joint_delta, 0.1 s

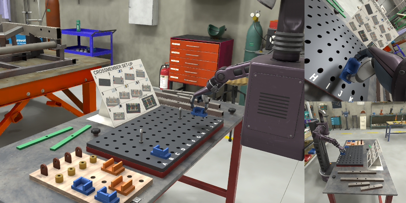R joints 99 83 -121 85 89 -31 3, 475 -483 104, 0 -3 -100, 100 1 0, 42, tips 12 12 105, 20 66 106, 6 67 105, -8 36 47, -18 35 43. Torso joints 693. Base. Camera -101 828 588, 51 -80 -31, -84 -55 3

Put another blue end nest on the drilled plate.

R448489526370691507273486t501523495i499489499m500487496r500499500l500500500 B500500500
